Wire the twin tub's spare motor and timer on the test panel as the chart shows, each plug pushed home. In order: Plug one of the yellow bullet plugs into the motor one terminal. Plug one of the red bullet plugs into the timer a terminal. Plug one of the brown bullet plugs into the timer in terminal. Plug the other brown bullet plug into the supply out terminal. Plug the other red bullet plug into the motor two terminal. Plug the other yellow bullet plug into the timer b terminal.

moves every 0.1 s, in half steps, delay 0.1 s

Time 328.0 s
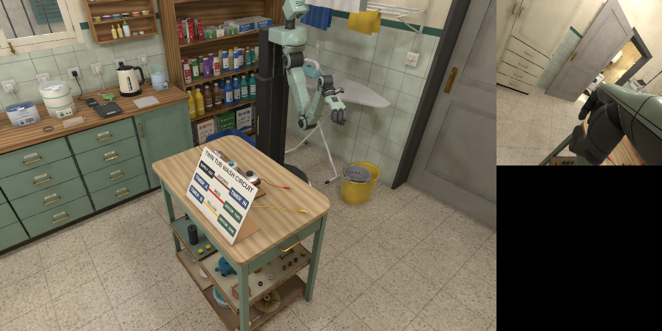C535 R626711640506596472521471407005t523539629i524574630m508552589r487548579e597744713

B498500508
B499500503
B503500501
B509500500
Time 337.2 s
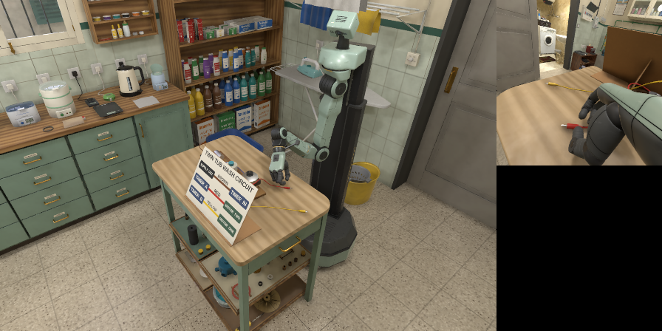C535 R548763576532592477452495412008t522537629i524576630m508552589r487548579e605761649

R504526488
R503522496
R500520500
R500518500
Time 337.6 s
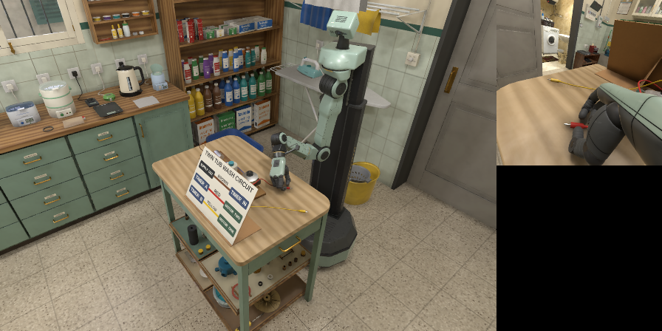C535 R549768574533592478454495412008t522537629i524576630m508552589r487548579e606761650

R500514500
R500510500
Rt499499501
hold
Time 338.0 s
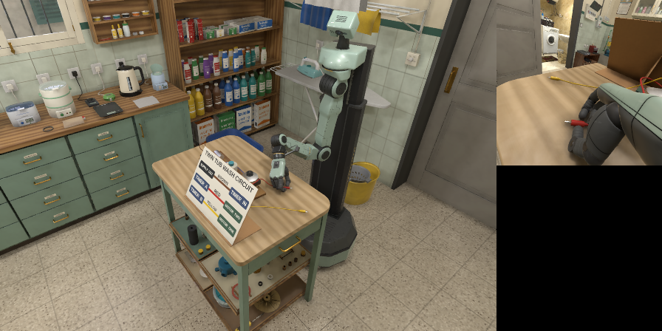C535 R549770574532592478453495412008t524538627i524576630m508552589r487548579e608761650

hold
Rt498503501i500497500
Ri500495500
hold
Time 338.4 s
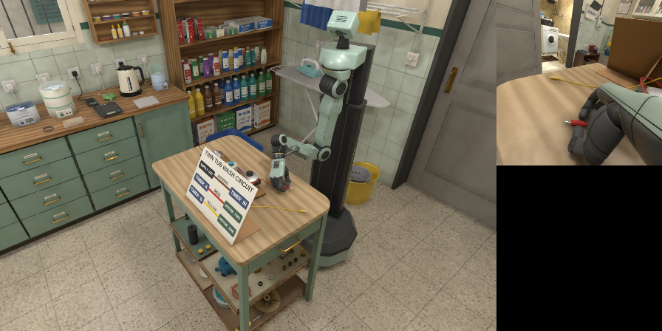C535 R549770574532592478453495412007t524538627i524575630m508552589r487548579e607761650

Rt499502501i501495500
Ri501495500
Ri501495500
Rt499498501i499500500
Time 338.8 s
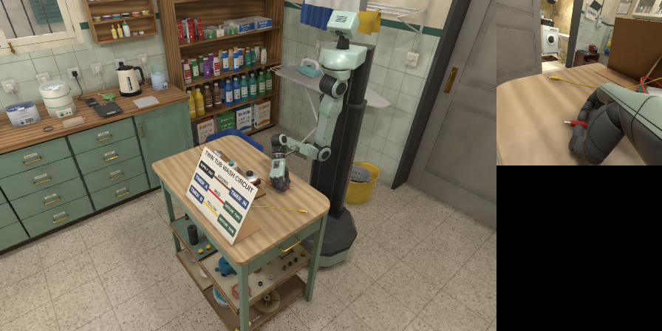C535 R549770574532592478453495412001t524540627i525569631m508552589r487548579e608761650

R500508498500498500500t499505498i501493496m500500499r500500499
Rt500513495i502487492m500500496r500500496
Rt501518493i504483490
Rt501517493m500500496r500500496
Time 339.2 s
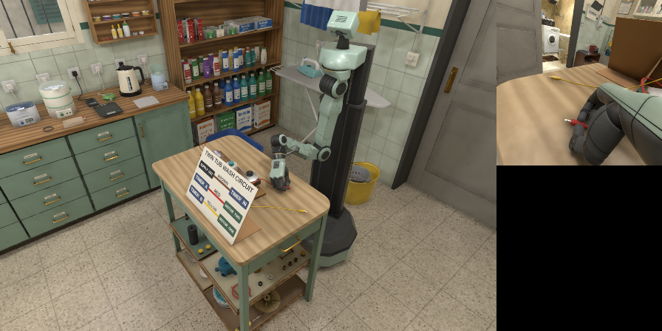C535 R549770574532592479454495411000t524541627i525566629m508552587r487549577e607761650

Rt501517492i503484491m500500496r500500497
R500506498m500500496r500500497
Rm500500496r500501497
Rm500500496r500501497
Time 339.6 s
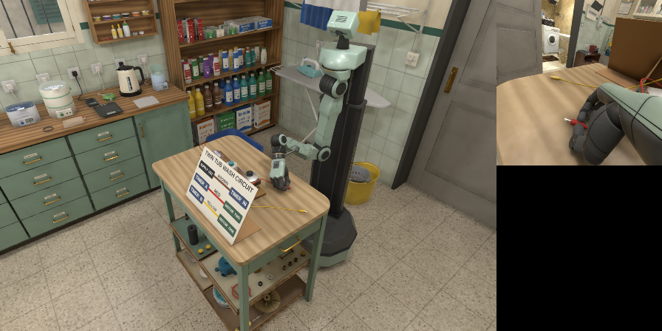C535 R549770574532592478454495411000t524541627i526565630m508552582r487549573e607761650

hold
Rm500501497r500501497
hold
R502504498
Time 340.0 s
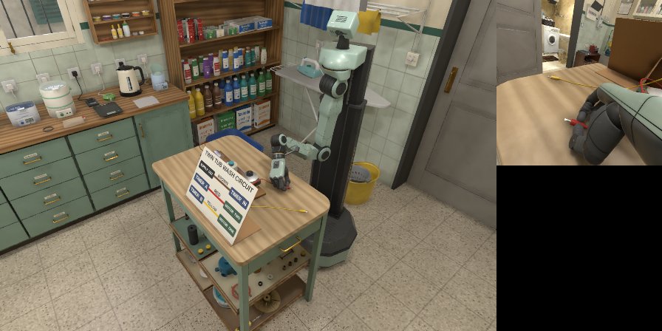C535 R549770574532592478454495411000t524541628i526565630m508553577r487550569e607761650

R502500498m500501499r500502499
R500494498
R500486498
R500476500t501514493i502488492m500500499r500500499
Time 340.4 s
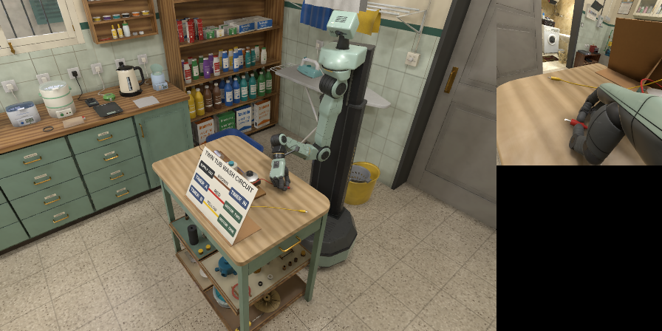C535 R549769574532592479454495411000t524542628i526565630m508554576r487552568e607761650

R500472500t500509495i501492495m500500498
R500474500t500507497i501494497m500500499
R500478500
R500486500
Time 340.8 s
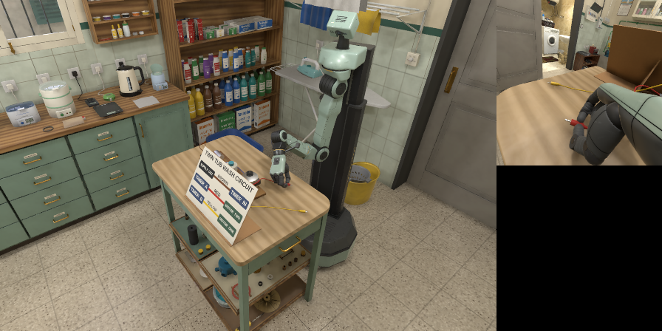C535 R549764574532592478454495411000t523541628i525565630m508554575r487552567e604761649

R500494500
hold
Rt501510496i502492496m500500501
hold
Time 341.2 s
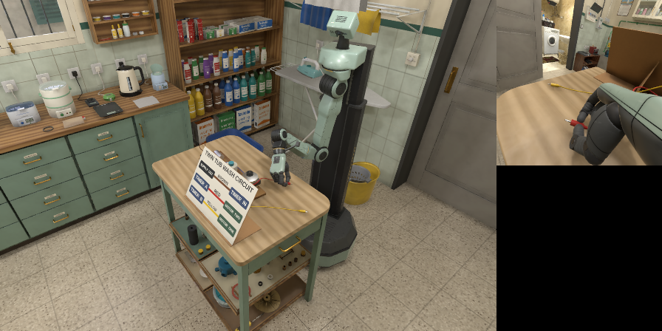C535 R549762574532592478454495411000t523541628i525565630m508554575r487552567e603761648

R498498500500502502500
R498492502501502504500
R495486503505504509500
R491480503508506515500
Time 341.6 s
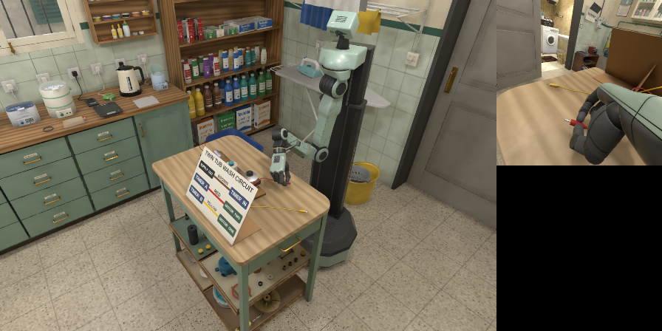C535 R548761574530593479453495412000t523542629i526565631m508554576r487552567e603761648

R488472502509508520500
R483466504513510524500t501511495i501489494r500500501
R481460503516512529500t501513494i501488493
R481456503518514531500t501515493i502486492
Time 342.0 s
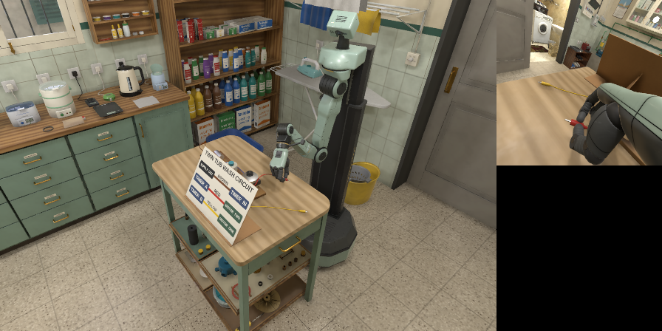C535 R544755575513598486448494415000t523542629i525565631m508554576r487552567e602760646

R481456503518514531500t502516491i503485490
R481458505520514531500t502518490i504483489
R479456503520512529500t502519489i504482488
R479458503520512529500
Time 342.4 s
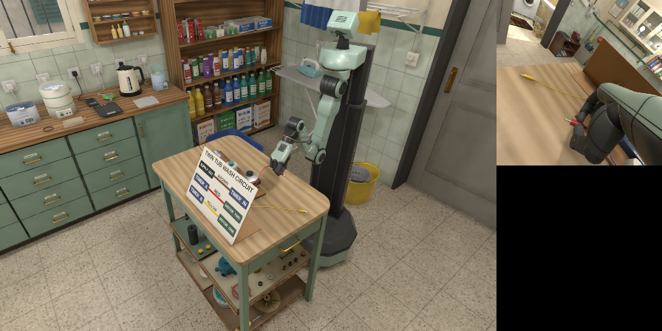C535 R539745577488599500440493420000t523542629i525565631m508554576r487552568e598759640

R477460503522514530500
R478458501524514528500
R480458501524512528500
R477460503524512528500
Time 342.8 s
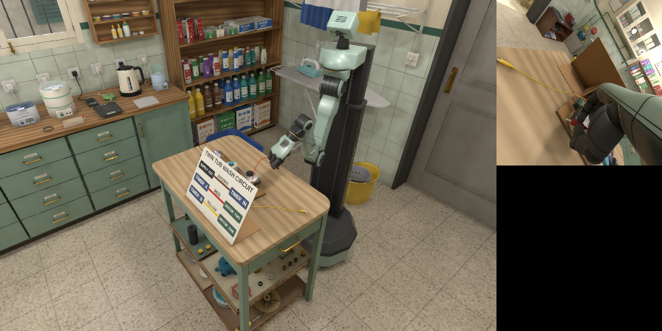C535 R533735578469593519433492426000t523542629i525565631m508554576r487552568e594757629

R475458506524514526500
R471452508525516524500
R466446511523516524500
R459440518521518521500
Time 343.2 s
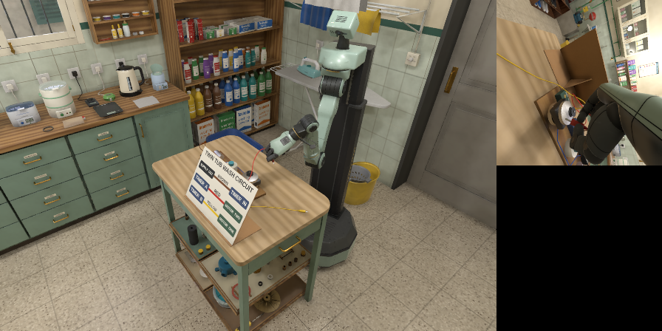C535 R526725581455581539427492432000t523542629i525566631m508554576r487552568e593753619

R454434525519520519500
R449428531518520517500
R445424532518520517500
R444422534518522515500
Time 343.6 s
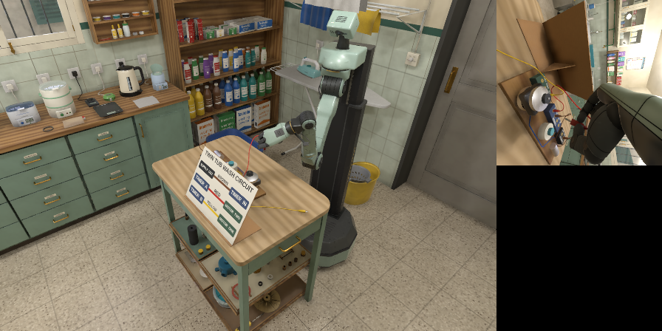C535 R516709588453568557418491443000t523542629i525566631m508554576r487552568e587747609

R444422534518522513500
R447426532518520513500
R451434529517518511500
R460446522513514508500
